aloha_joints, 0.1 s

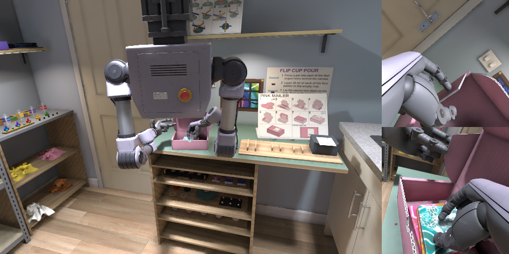R joints 2 -4 96 -139 78 132, 425 -12 874, -9 29 -95, 64 75 17, 10, tips 15 28 125, 22 63 126, 5 43 74, -11 40 66, -27 37 60. L joints -19 -4 97 -71 28 153, 448 100 967, 47 -88 -2, -88 -47 -2, 14, tips 14 -27 123, 23 -69 125, 5 -43 70, -11 -40 62, -27 -38 56. Torso joints 741. Base. Camera -882 -159 1448, 93 11 -36, 10 -99 -4
[-0.335, -0.070, 1.701, -1.240, 0.486, 2.669, 0.15, 0.014, -0.027, 0.123, 0.023, -0.069, 0.125, 0.005, -0.043, 0.070, -0.011, -0.040, 0.062, -0.027, -0.038, 0.056, 0.033, -0.068, 1.676, -2.430, 1.354, 2.302, 0.11, 0.015, 0.028, 0.125, 0.022, 0.063, 0.126, 0.005, 0.043, 0.074, -0.011, 0.040, 0.066, -0.027, 0.037, 0.060, 0.741, 0.000, 0.000, 0.000]

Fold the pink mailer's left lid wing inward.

[-0.344, -0.086, 1.705, -1.267, 0.493, 2.676, 0.32, 0.015, -0.017, 0.124, 0.024, -0.085, 0.124, 0.005, -0.043, 0.073, -0.012, -0.040, 0.065, -0.027, -0.038, 0.059, 0.016, -0.069, 1.651, -2.417, 1.327, 2.277, 0.20, 0.013, 0.019, 0.127, 0.023, 0.063, 0.126, 0.005, 0.043, 0.074, -0.011, 0.040, 0.066, -0.027, 0.037, 0.060, 0.740, 0.000, 0.000, 0.000]
